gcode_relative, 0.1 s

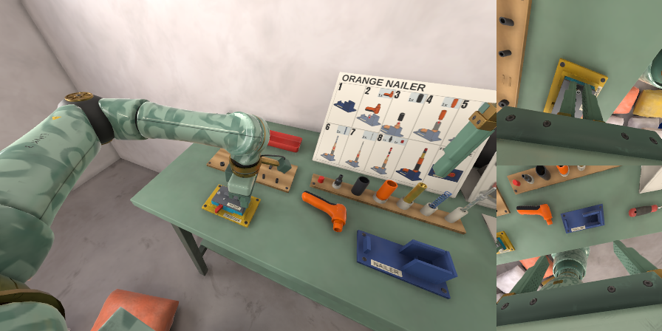R 469 -200 279, -1 -1 -100, 0 -100 1, 110. L 463 155 47, 0 0 -100, -99 -15 0, 12. Base. Head 24 43. Camera 200 33 448, 67 29 -69, 40 -92 0

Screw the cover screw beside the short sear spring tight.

T2 G91 G1 X1.0 Y0.4 Z0.0 A0.0 B0.0 C11.7 S12.0
